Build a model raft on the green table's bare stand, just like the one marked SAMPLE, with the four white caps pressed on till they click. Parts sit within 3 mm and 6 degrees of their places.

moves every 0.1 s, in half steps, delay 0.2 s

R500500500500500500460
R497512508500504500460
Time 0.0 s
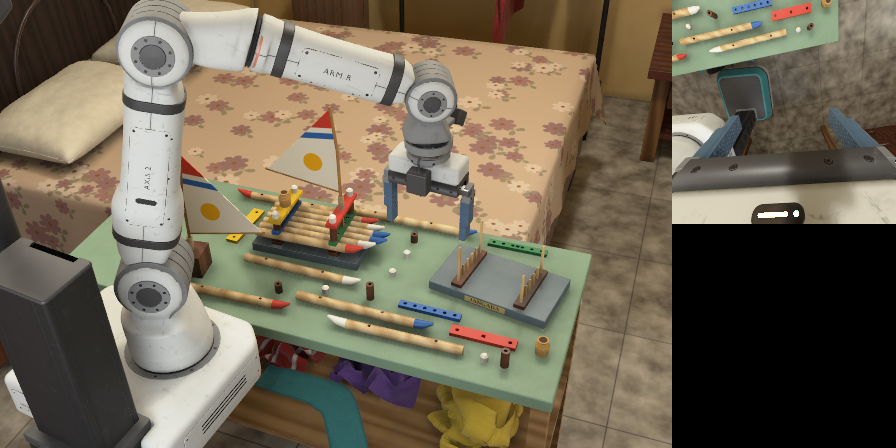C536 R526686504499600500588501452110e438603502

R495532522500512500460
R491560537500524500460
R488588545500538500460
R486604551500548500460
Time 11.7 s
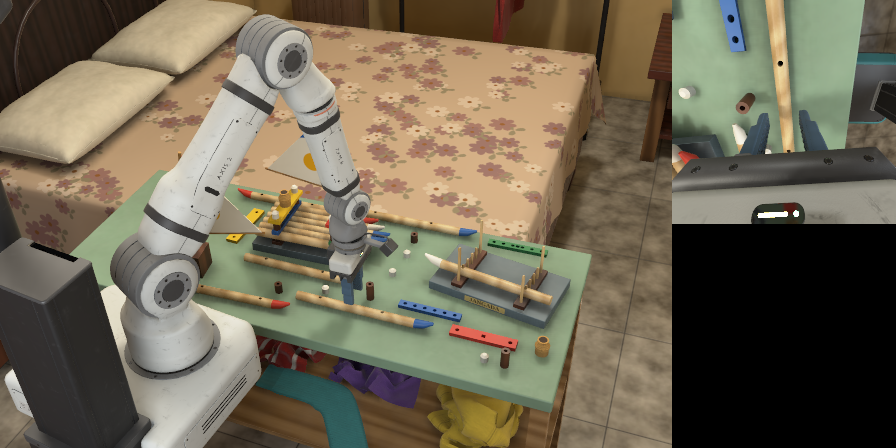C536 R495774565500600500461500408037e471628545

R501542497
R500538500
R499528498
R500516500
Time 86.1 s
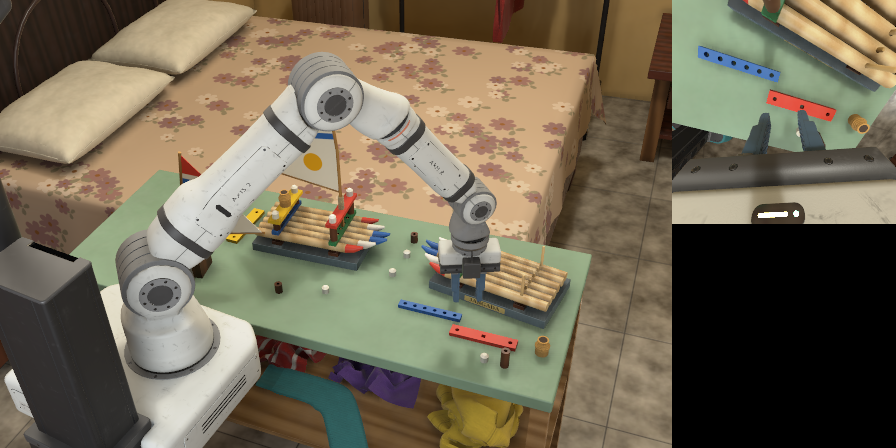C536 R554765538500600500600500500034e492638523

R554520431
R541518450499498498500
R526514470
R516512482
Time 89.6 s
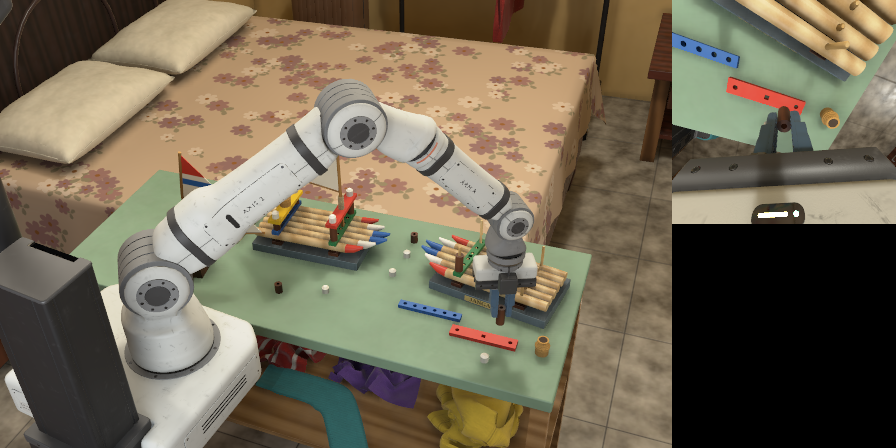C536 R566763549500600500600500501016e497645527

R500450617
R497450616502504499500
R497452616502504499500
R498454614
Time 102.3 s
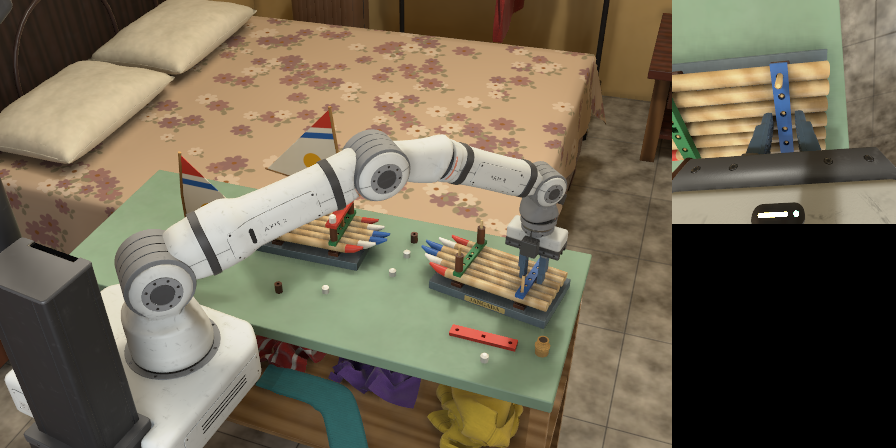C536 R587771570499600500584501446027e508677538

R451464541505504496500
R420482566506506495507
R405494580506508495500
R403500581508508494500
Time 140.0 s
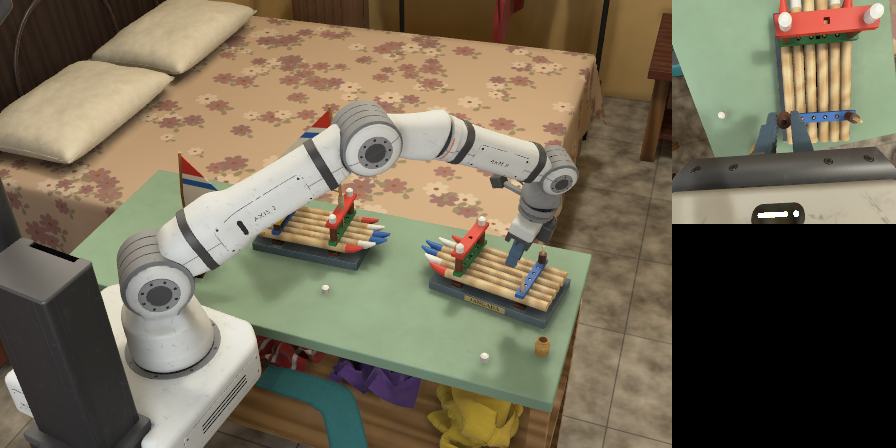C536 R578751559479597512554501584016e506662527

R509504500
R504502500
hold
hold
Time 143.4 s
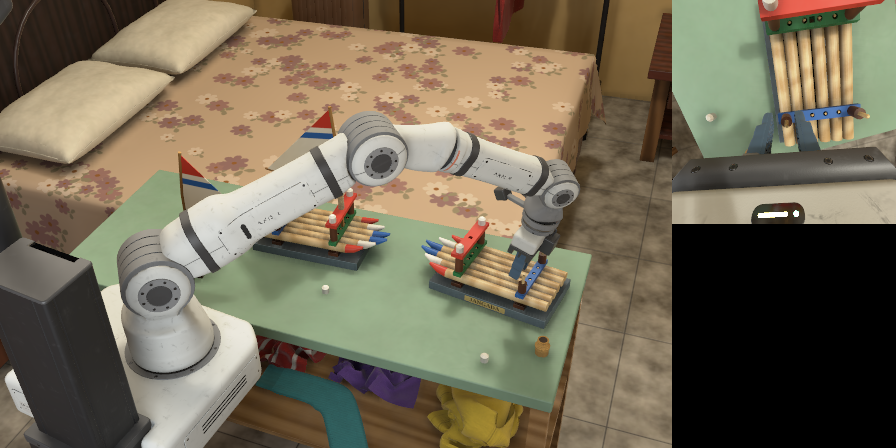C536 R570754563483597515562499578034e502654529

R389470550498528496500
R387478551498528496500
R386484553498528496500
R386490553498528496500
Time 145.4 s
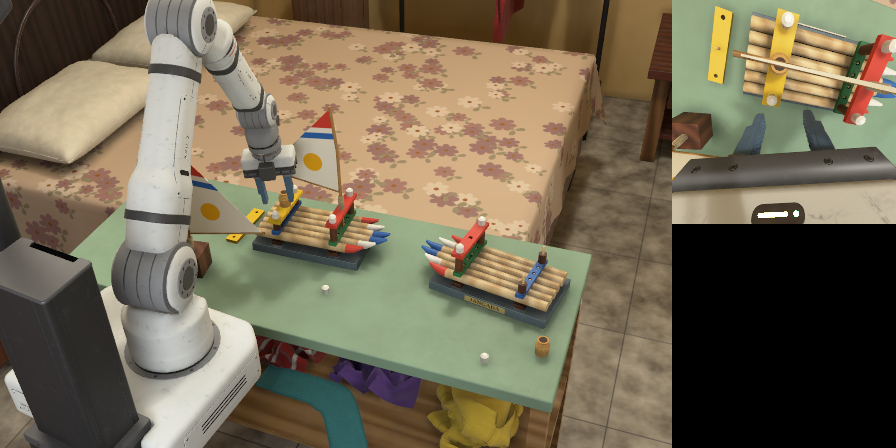C536 R447750622509600503599492486047e430621561

R419546573498524505500
R441558567499524507500
R469568556500522509500
R496572539502520510500
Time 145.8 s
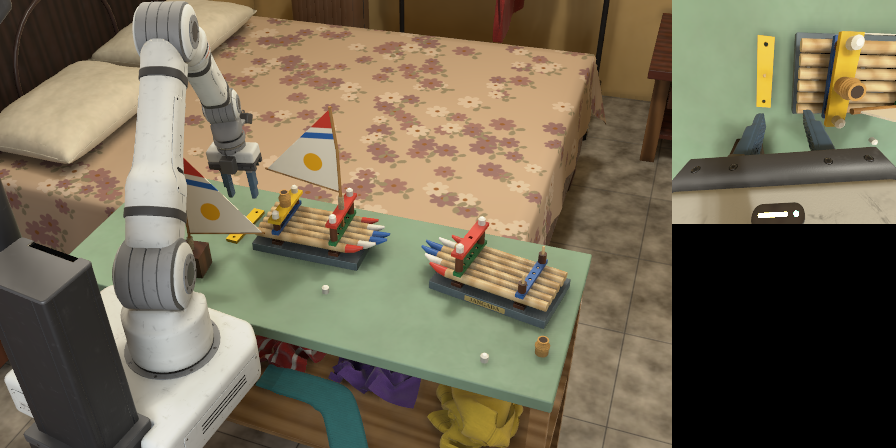C536 R431758636507600499595493471047e422633575

R511564524503516507500
R512548512503508505500
R508532503502504504500
R504520500
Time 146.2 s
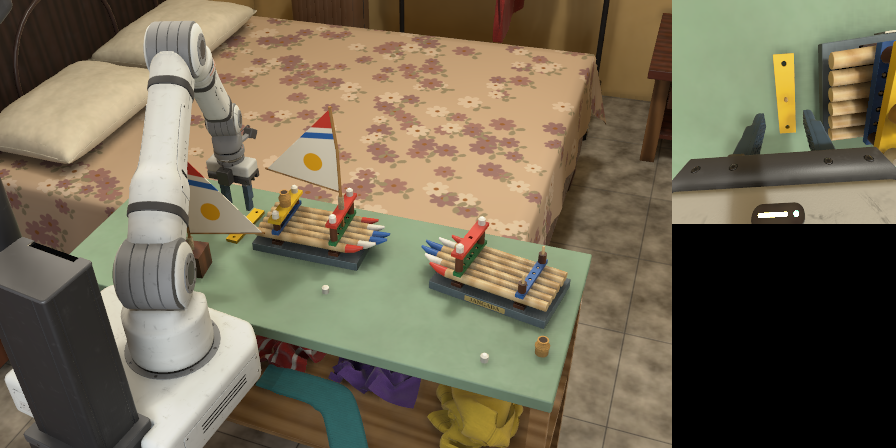C536 R430772644501600499591498458047e424644584

R503510501
R502504499
R502502499
hold
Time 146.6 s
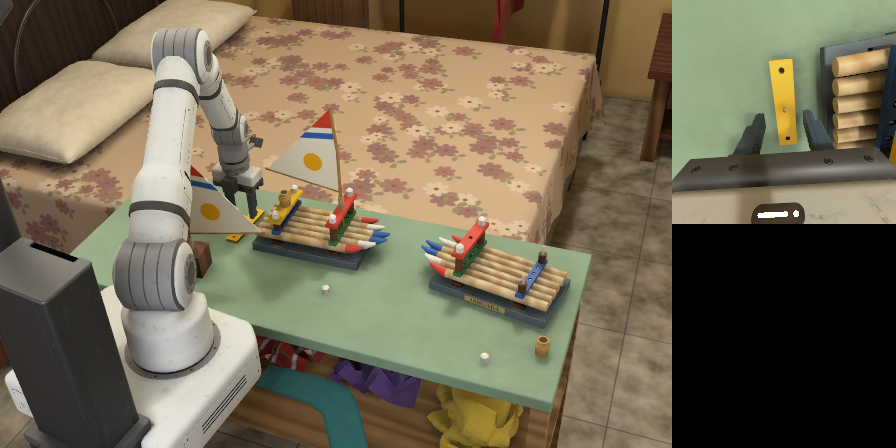C536 R431776644500600500590500457047e425646585

hold
R500514500501500502500
R502530499
R502536499
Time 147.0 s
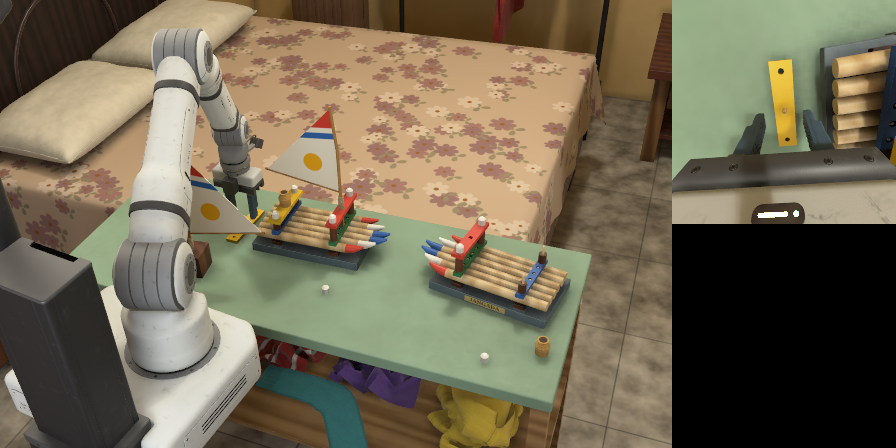C536 R431778644499600500590501457047e425647586

R500530500
R500522500
R500514500
hold
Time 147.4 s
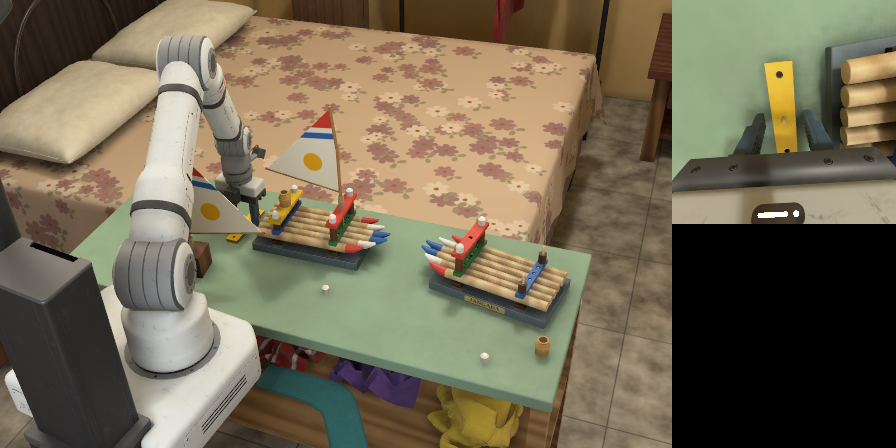C536 R431784644499600500590501457047e426651588

R499502498498500501500
R500500500498500501460
R500500500500500500460
R500498500500500500460
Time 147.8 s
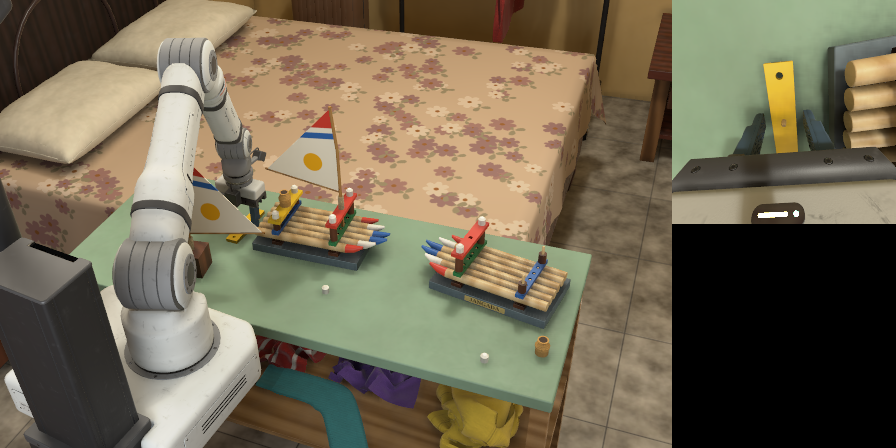C536 R431785644499600499590501457047e426652589

R500498500500500500460
R500500500500500500465
R500500500
hold
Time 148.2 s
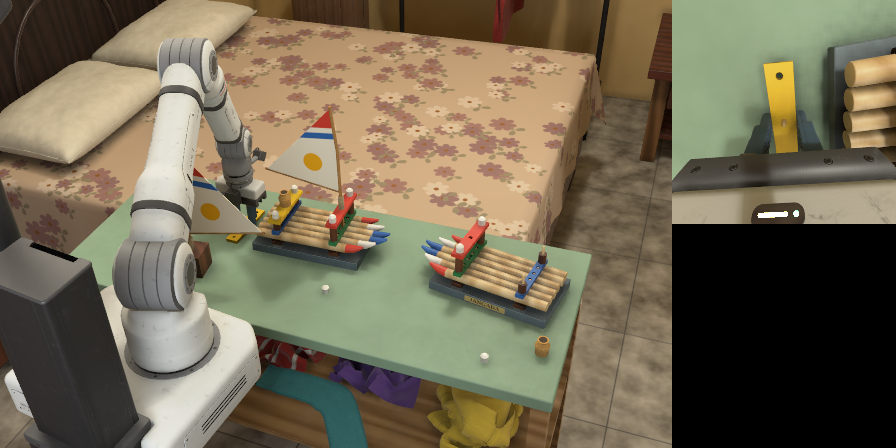C536 R431785644499600499590501457029e426652589

hold
R501478502
R504456509
R517438527496502500500
R534432548489504501500
R558428553488508503500
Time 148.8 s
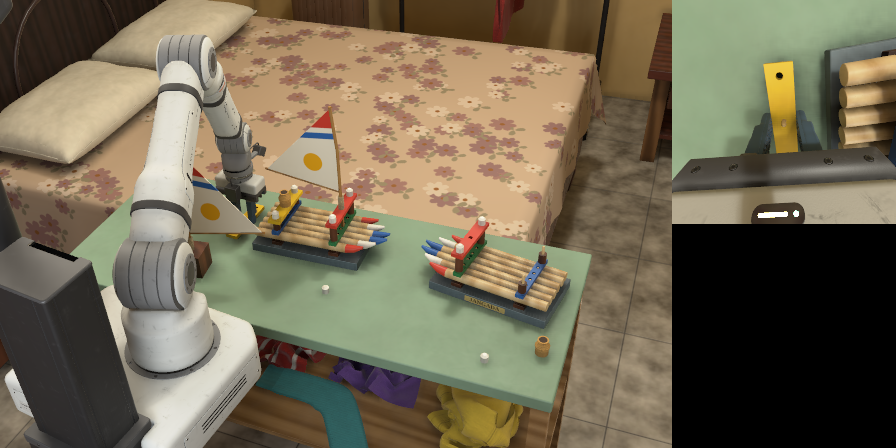C536 R432777647499600499590500457029e426649587

R576426544488510503500
R591424528491510504500
R600430515493510503500
R608440500494508505500
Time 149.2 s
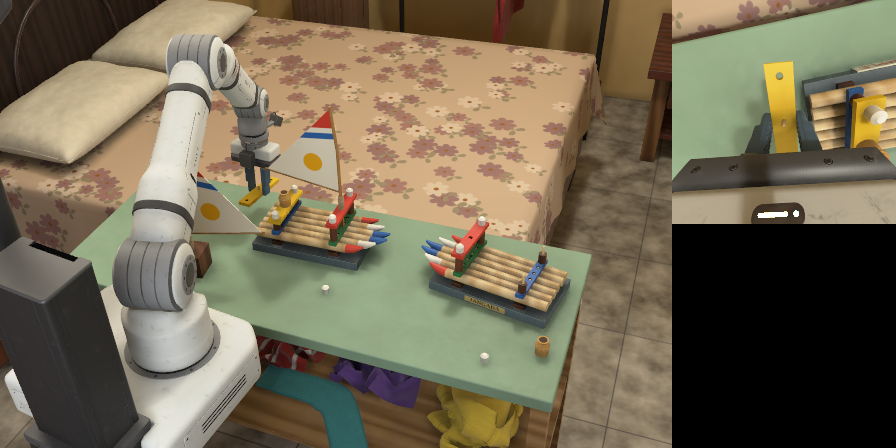C536 R445763656497600491588498452029e434650587

R614448489494508505500
R617460476494506505500
R617472467495504503500
R617480457496502502500
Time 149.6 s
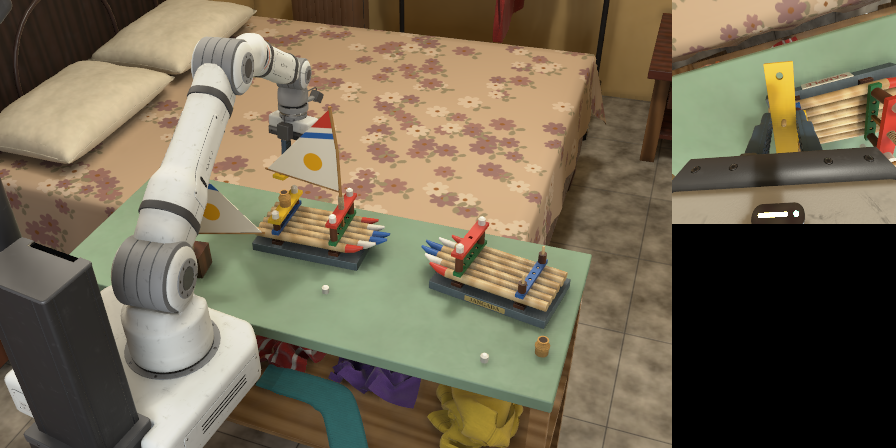C536 R469750655492599486584499446029e448652584

R616484450
R613488445498502501500
R611492439
R608494434502500499500
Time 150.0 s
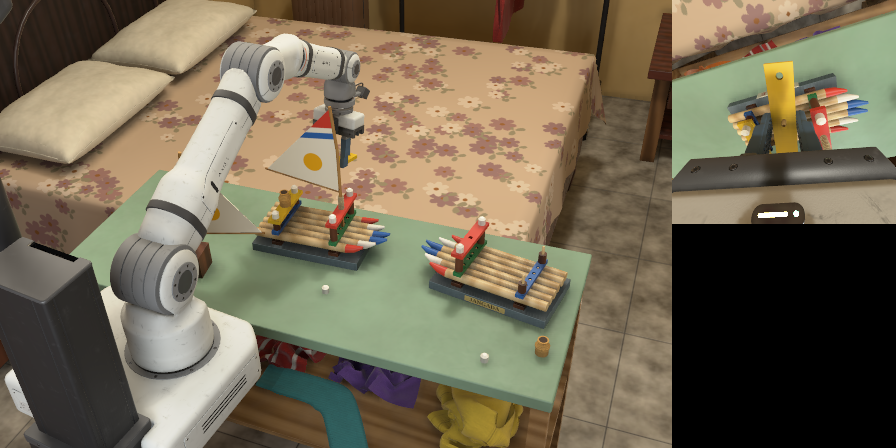C536 R494746646490598484583500445029e461653579

R605496427
R600496422504500498500
R598498421505500496500
R596500418505500496500
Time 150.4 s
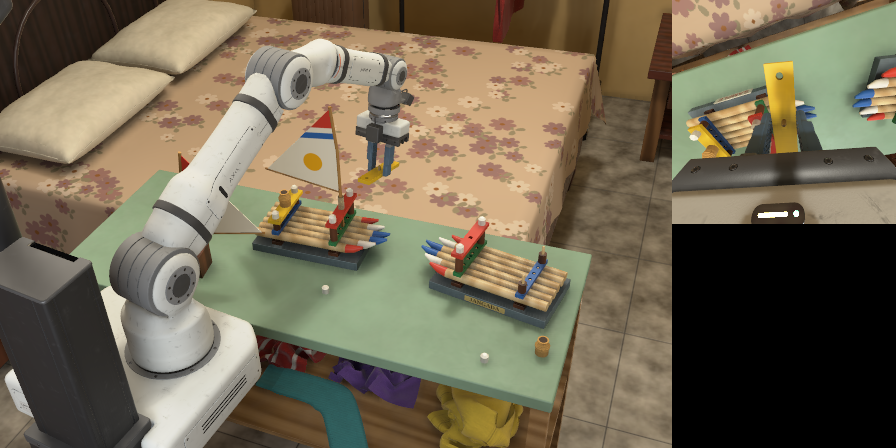C536 R520745629489598486583501444029e472652570

R595502416505500496500
R595502416505500496500
R595500416505498496500
R593500417505498496500
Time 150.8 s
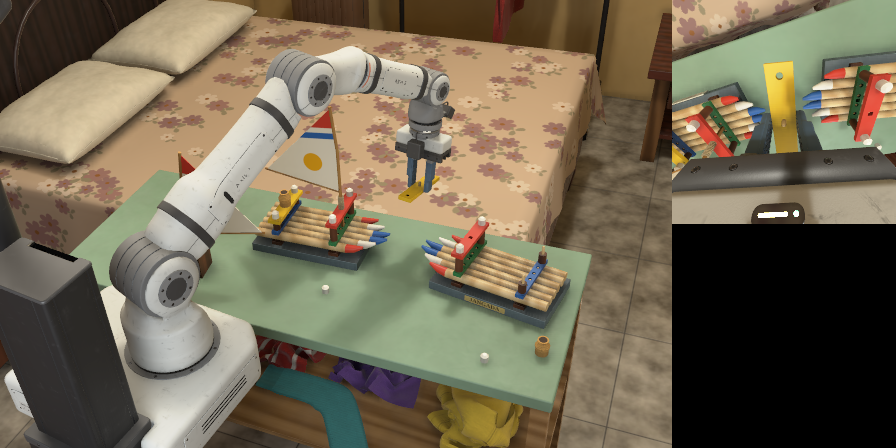C536 R541745611492599490583501445029e482651560

R593502417506500495500
R595506416506500495500
R595510416506500495500
R593514417505500496500
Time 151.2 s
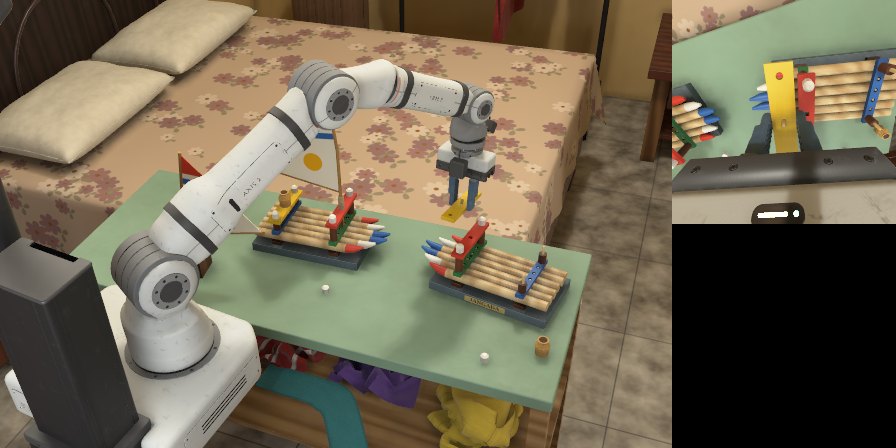C536 R562746593495600495584501445029e492653549

R590520418505498496500
R580526430505498496500
R564528444
R541526465501500497500
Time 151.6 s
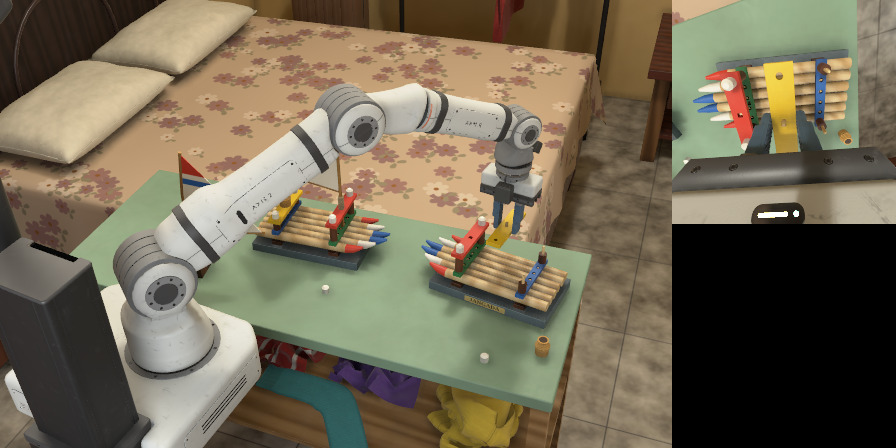C536 R581750575498600499584501446029e502663540

R520524482501500497500
R507518492
R503514496
R502508499
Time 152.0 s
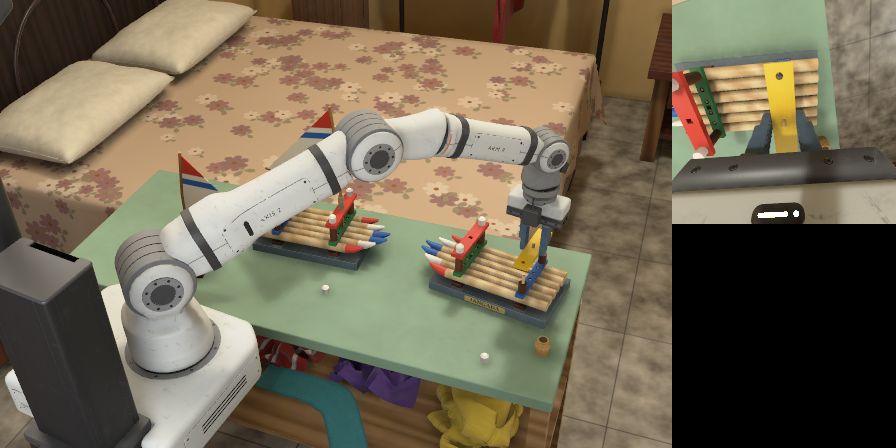C536 R587755570499600499584501446029e505669538

hold
hold
hold
R500500500
R500504500
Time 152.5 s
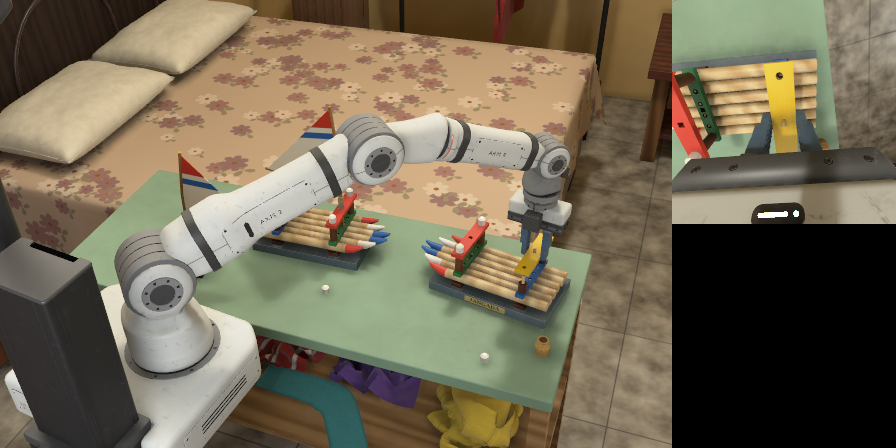C536 R587756570499600499584501446029e506669538

R499510498
R501512497
R501510497
R500510500
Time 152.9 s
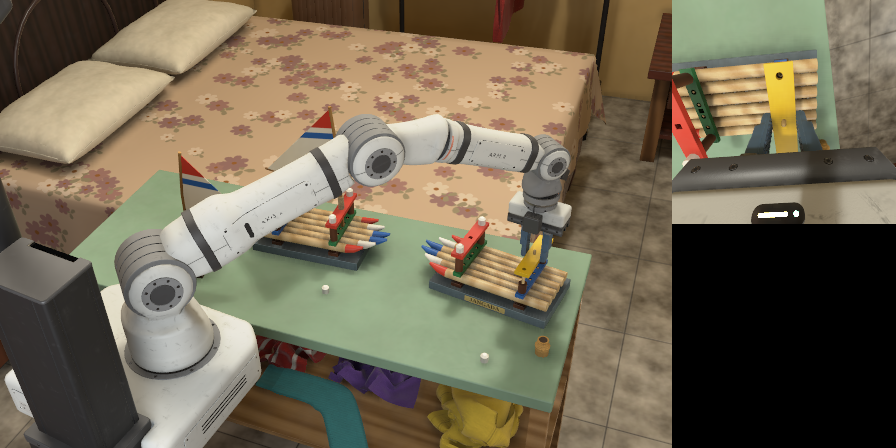C536 R587758570499600499584501446029e506670538

R498512501
R498516501
R500520500
R500518500
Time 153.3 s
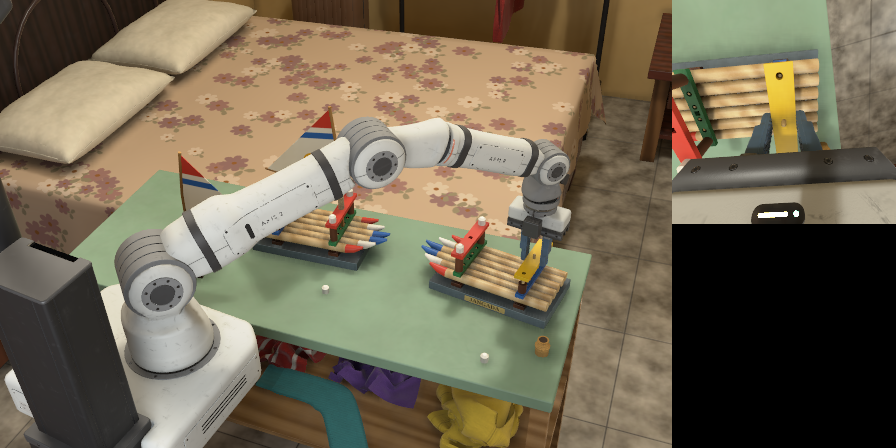C536 R587761570499600499584501446029e506672538

R500512500
R500506500
hold
hold
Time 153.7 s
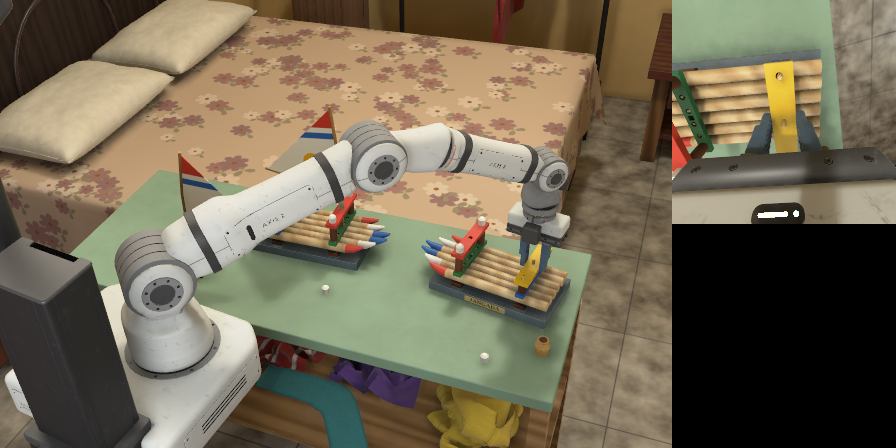C536 R587764570499600499584501446029e507673538

R499502498501500502510
hold
hold
hold
R499486498
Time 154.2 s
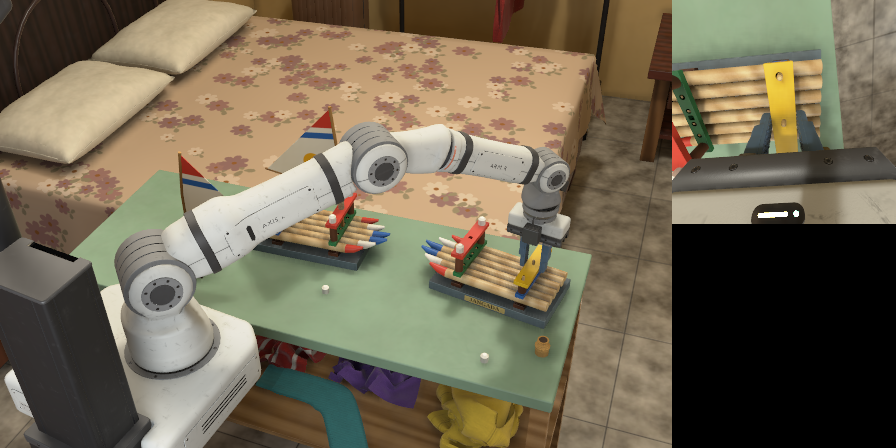C536 R587764570498600500584502446039e507674538

R495464494499500498500
R480448472
R459448440500498500500
R442464414500496500494
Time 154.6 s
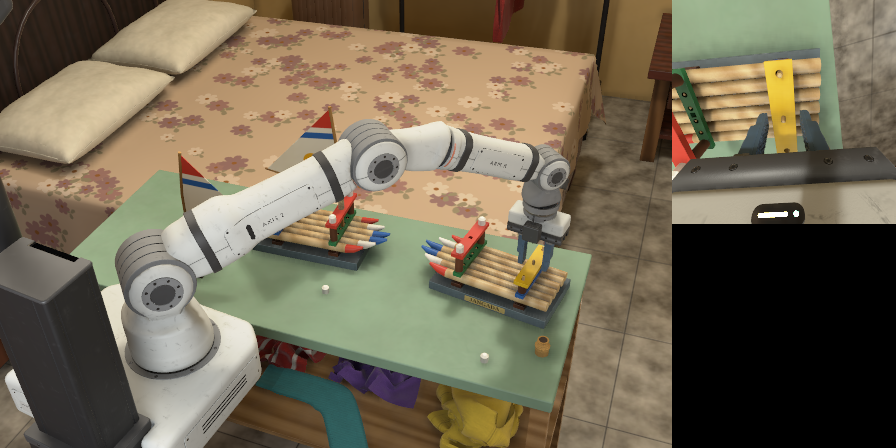C536 R586760569499600500584501446039e505666536

R435484404500496500500
R434508405500496500500
R435534409500496500500
R441556415500494500500
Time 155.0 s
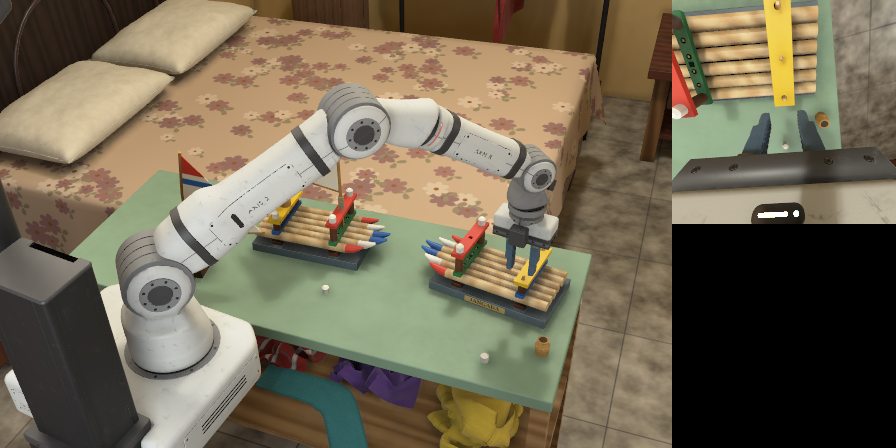C536 R574754550500600500586500448033e498646526

R447568423
R457566436498496501500
R466556452
R477542469
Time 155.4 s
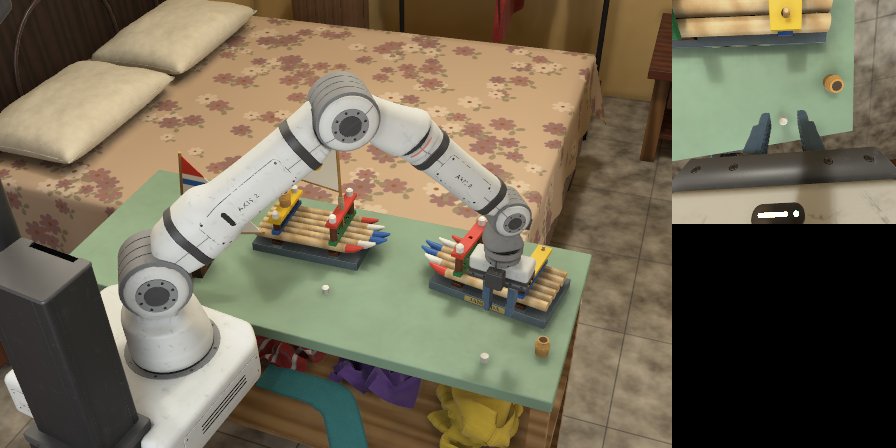C536 R561768531500600500588500452033e497643518

R487528482500500500500
R493518490
R496512495
R499506498
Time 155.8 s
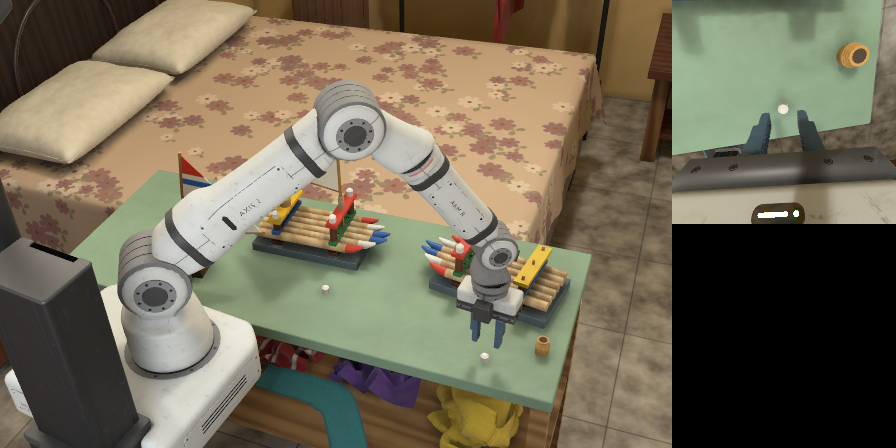C536 R557775526500600500588500452033e499644516

hold
hold
R500500500
hold
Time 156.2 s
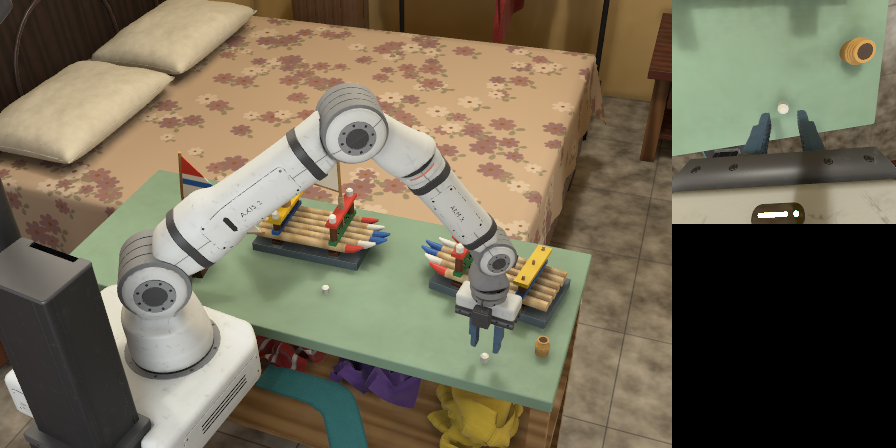C536 R557776526500600500588500452033e499645516

R500508500
R499522503
R499532503501498502500
R499534503
R500528500500500500500
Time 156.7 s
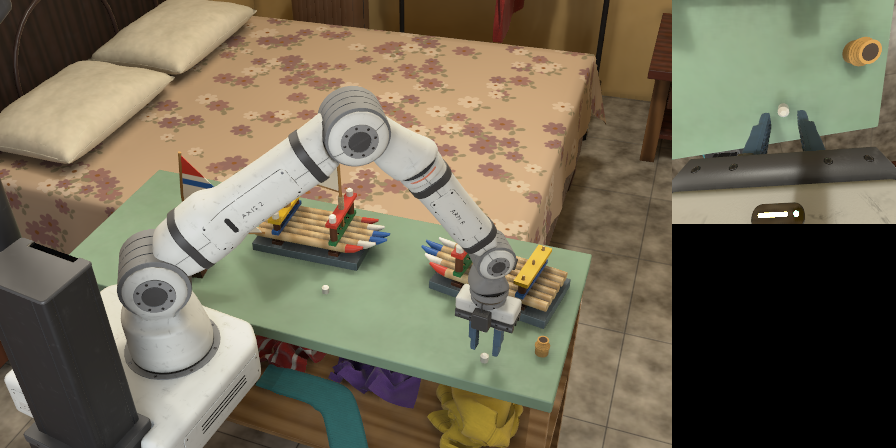C536 R557780527499600500588501453033e501648517

R500520500
R500510500
hold
hold
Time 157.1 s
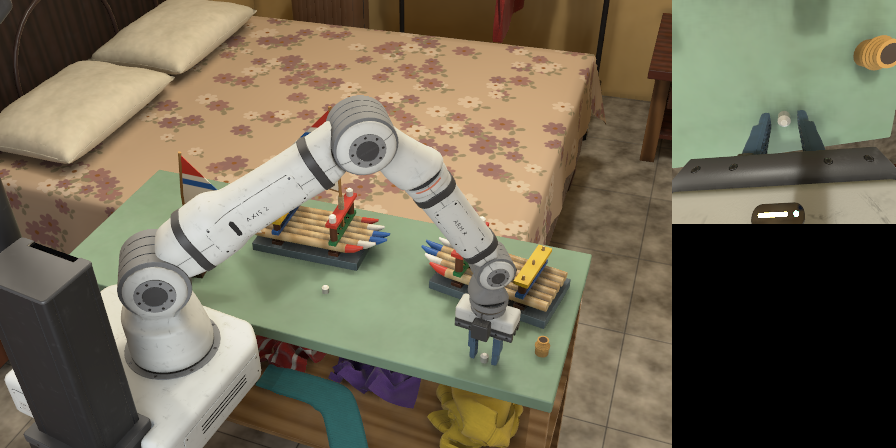C536 R557784527499600500588501453033e503651517

R500500500500500500467
hold
hold
hold
hold
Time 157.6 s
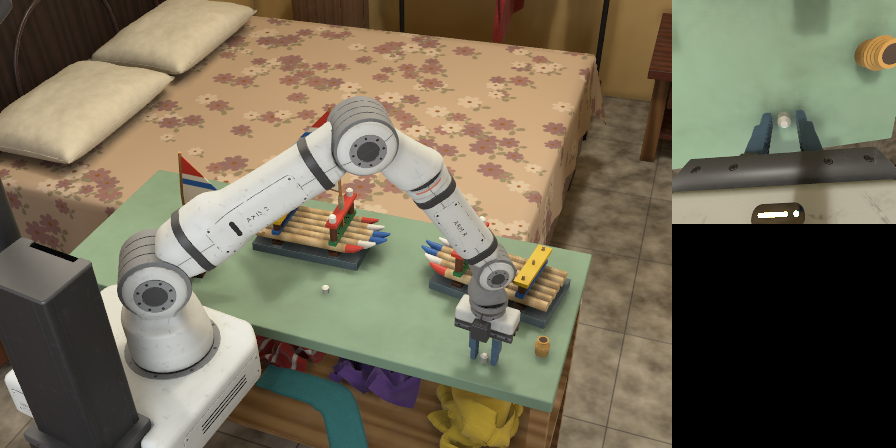C536 R557785527499600500588501453021e503651517

hold
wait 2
R503476505
R510452513
R528434536500502500500
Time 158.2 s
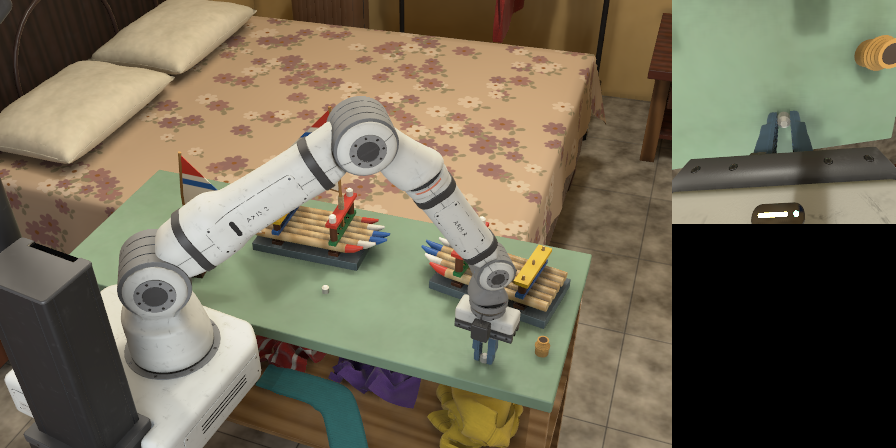C536 R557783527499600500588501453015e502650517

R544428561500504500500
R553428575500506500500
R553430577500506500500
R554432574500506500500
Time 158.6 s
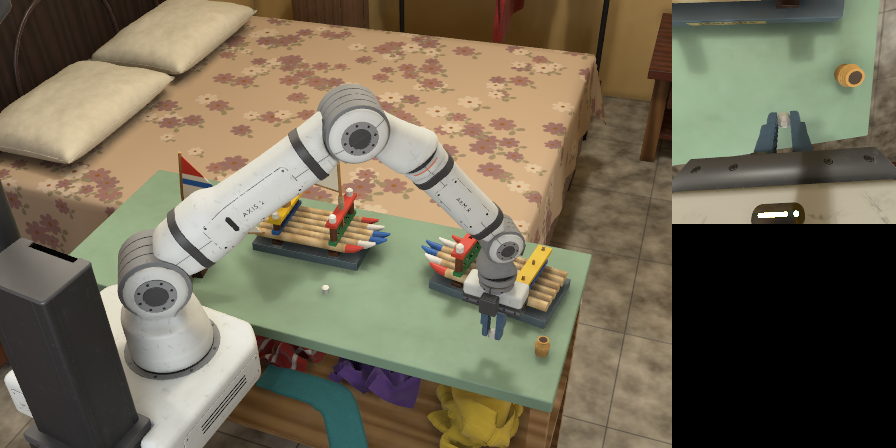C536 R566768539499600500587501450015e499647522

R554436572500506500500
R541450560
R529466544502502499500
R522480529
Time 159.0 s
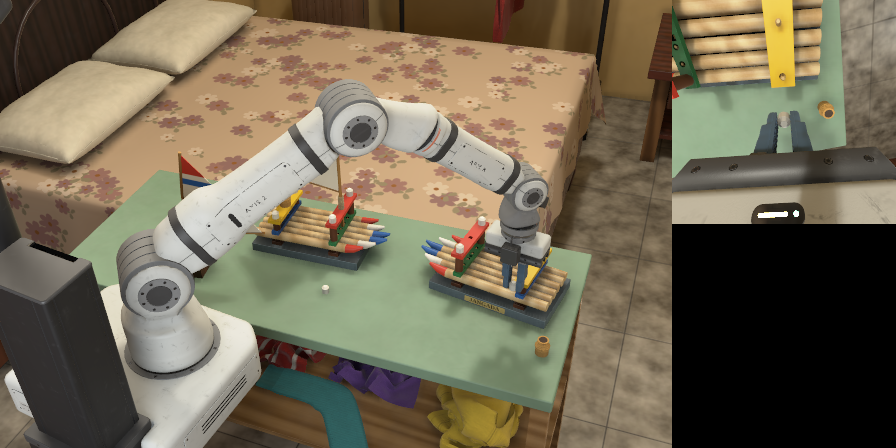C536 R576756552499600499585500447015e500650529

R516492519
R508502512
R504504505
hold
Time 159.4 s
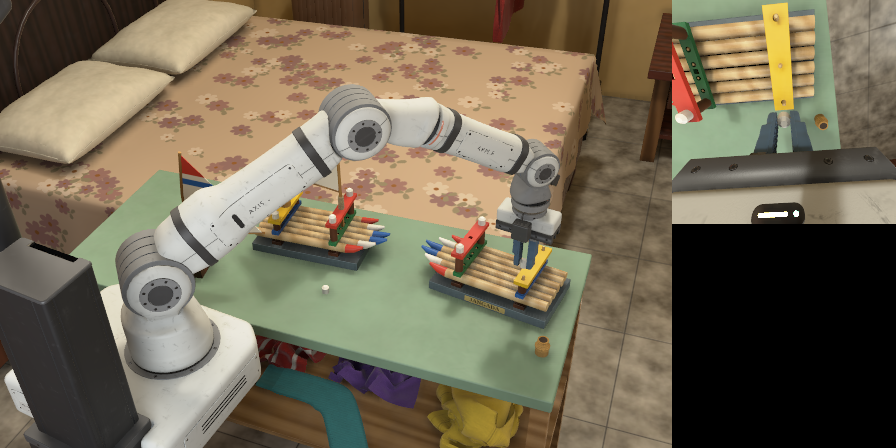C536 R580752558499600500584501446015e501653531

R500502500
hold
hold
hold
R500514500
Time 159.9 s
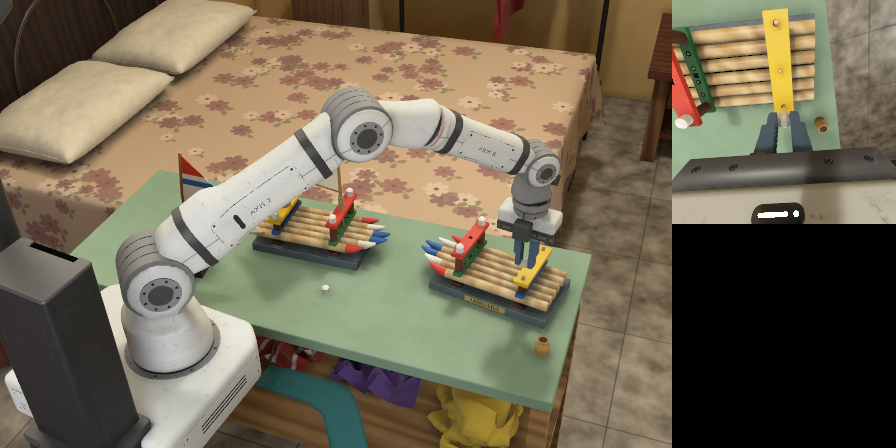C536 R580753559499600500584501446015e501654531

R500526500
R500530500
R500524500
R500520500
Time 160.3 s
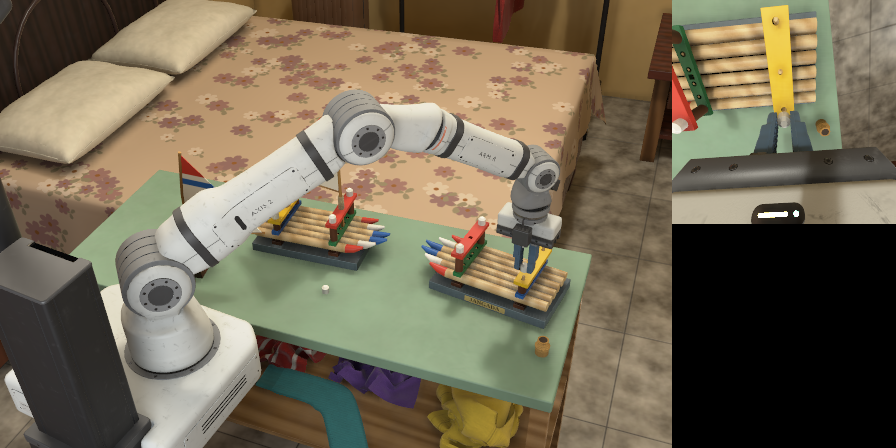C536 R580758559499600500584501446015e502656531

R500516500
R500510500
R500506500
R500508500
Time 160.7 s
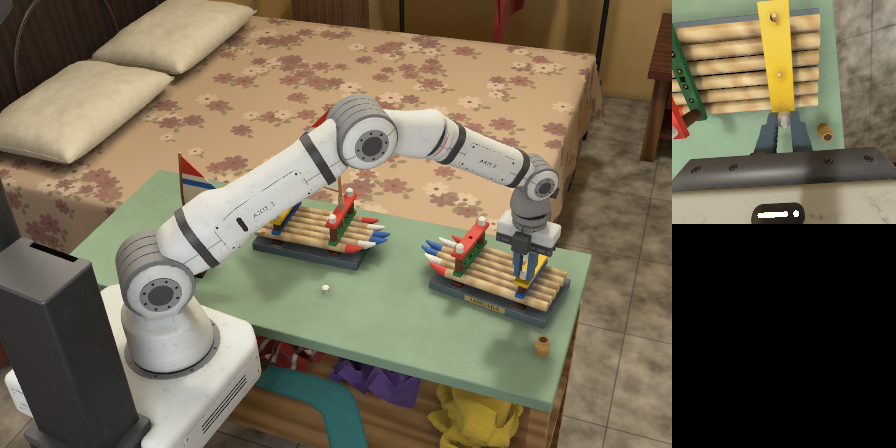C536 R580761559499600500584501446015e503658532

R500514500
R500516500
R500512500499500503500
R500506500
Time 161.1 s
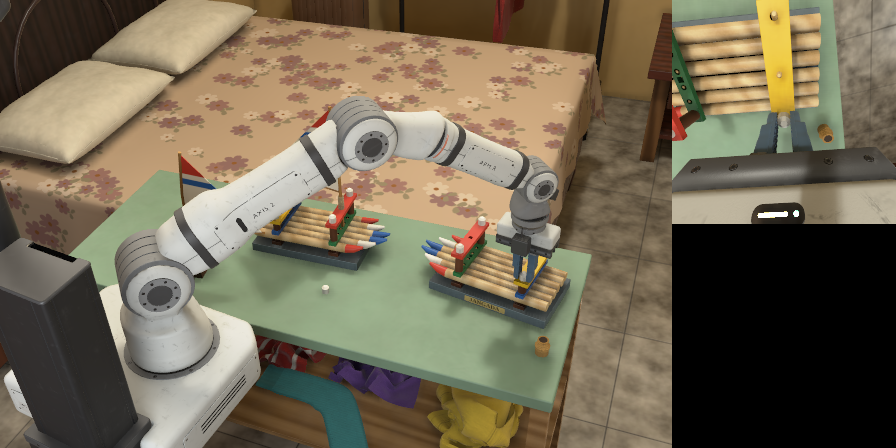C536 R580761558500600500584500446015e503659532

R500498500
R500496500
hold
hold
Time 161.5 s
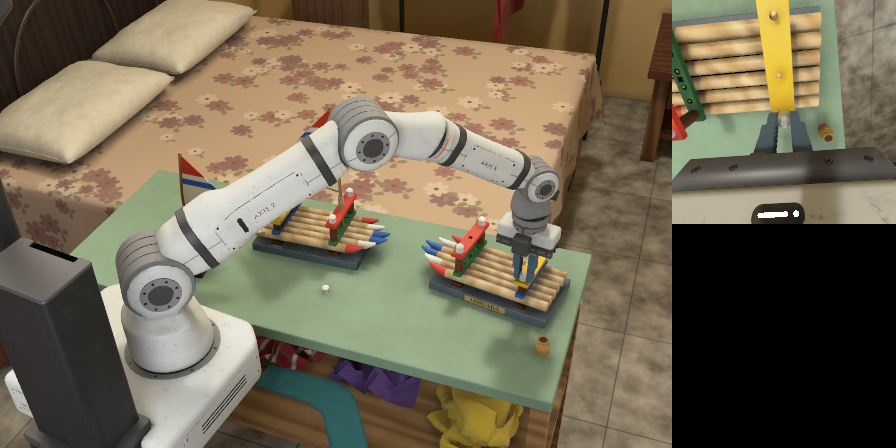C536 R580761558499600500584501446015e503659532

R500496500500500500510
hold
hold
hold
R500486500
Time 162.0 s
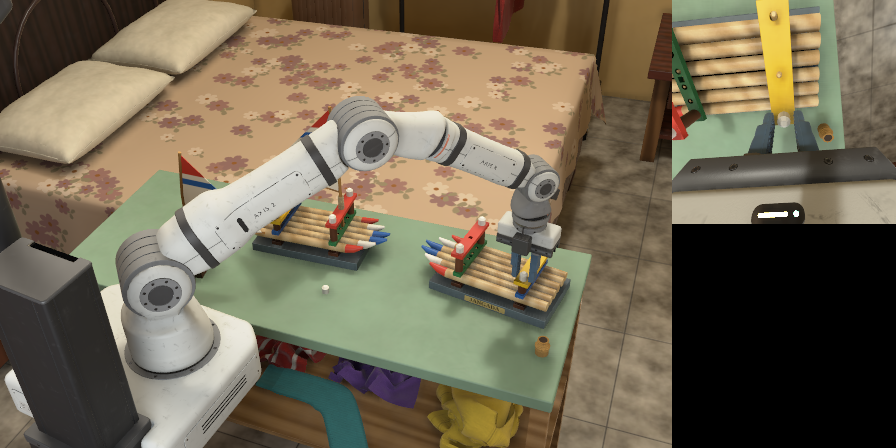C536 R580761559499600500584501446025e503659532

R501460497
R505458473500498500521
R512486431500496500500
R520524400500494500500
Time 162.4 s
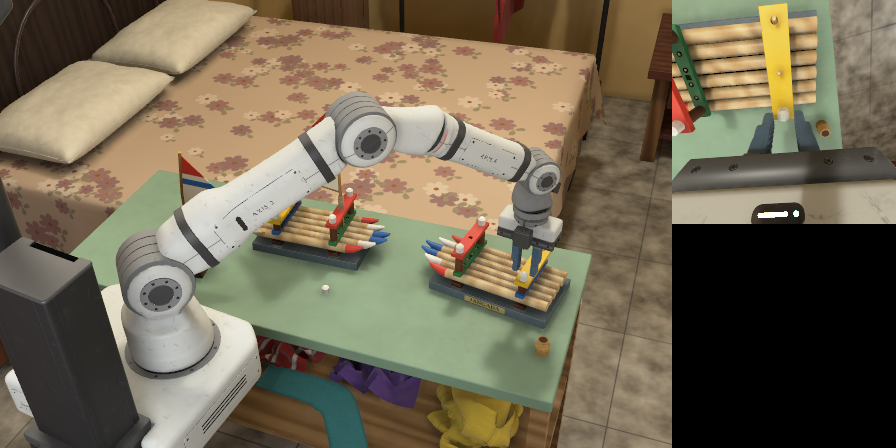C536 R581755557499600500585501447034e502655530

R520550391499494498500
R517564408499494498500
R512566435
R506560462500496500500
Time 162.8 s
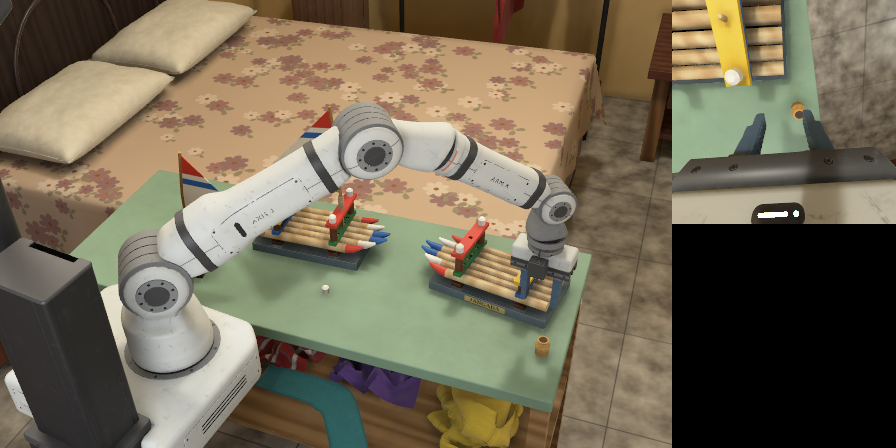C536 R585765534499600500587500451046e506658520

R503542483
R499526494
R499516498
R500510500
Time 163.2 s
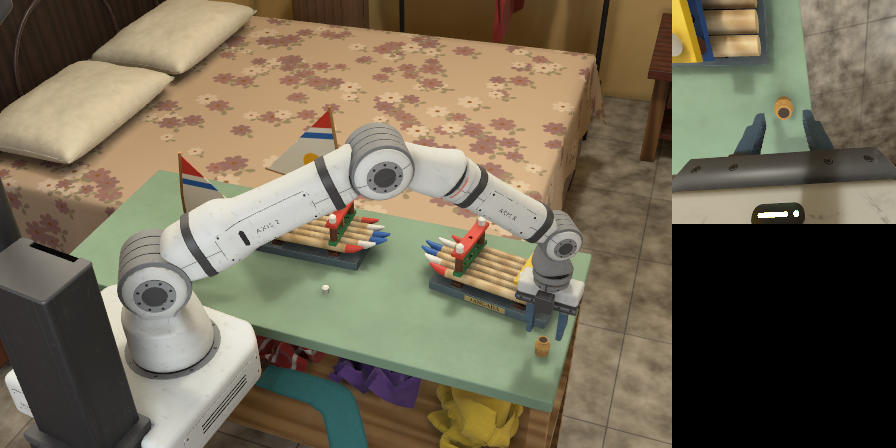C536 R586774530499600500588501452046e509664517

hold
hold
hold
hold
R500514500
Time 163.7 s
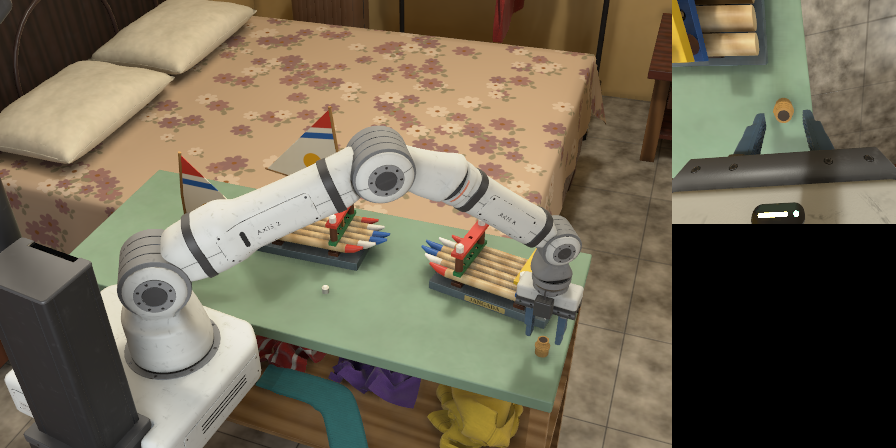C536 R586775530500600500588500452046e510664518

R500530500
R500536500
R500532500
R500522500
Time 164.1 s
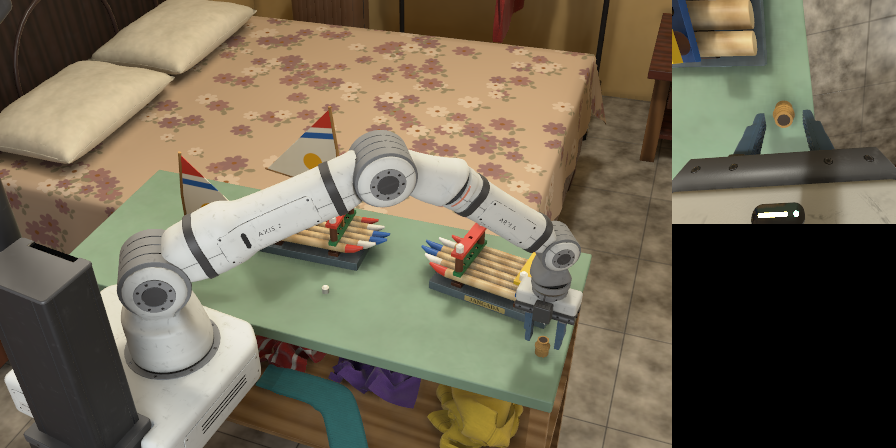C536 R586781530499600500588500452046e511668518

R498514501
R500506500
hold
R500500500
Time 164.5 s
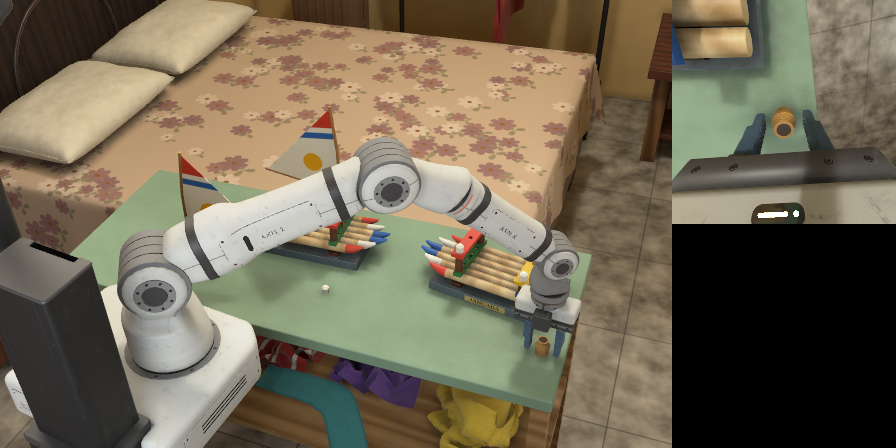C536 R586784530500600500588500452046e512670518

R500500500500500500477
hold
hold
hold
hold
